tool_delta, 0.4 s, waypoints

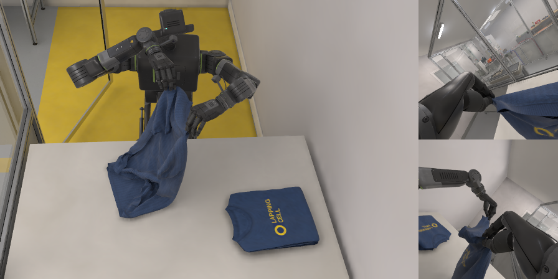R -52 1193 1278, 29 78 -55, 37 -62 -69, 1, tips 14 37 125, 21 52 126, 4 55 125, -11 45 120, -28 49 109. L 22 1189 1062, -44 84 -30, 70 54 47, 0, tips 14 -46 123, 22 -51 126, 5 -48 124, -13 -47 122, -28 -49 109. Base. Camera 2465, 6 76 65, 100 -8 0

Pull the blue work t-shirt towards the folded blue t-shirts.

R498553435500500500499t505538481i497478490m501491495r500499499l500501500 L497454431500500500500t506470484i496521490m500507496r500500500l500500500 B500500500
